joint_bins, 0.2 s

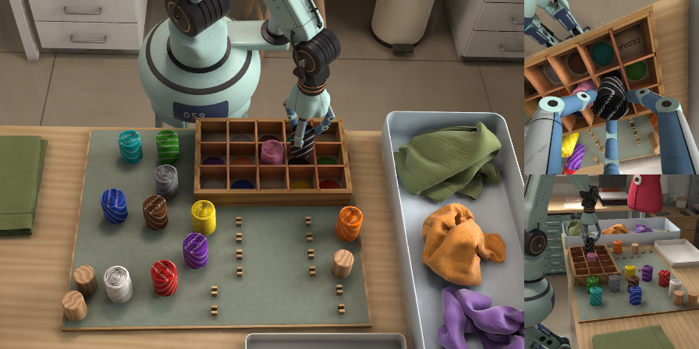R joints -40 5 123 -8 46 7, 275 235 973, 0 0 -100, 79 61 -1, 47, tips 0 -32 146, 27 16 146, -27 15 146. Torso joints 241. Base. Camera 1279 6 2206, -58 8 -81, 7 100 5

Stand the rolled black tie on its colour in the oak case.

128 130 128 128 126 128 57 128 128 128 128 128 128 128 128 128 128 128 128 128
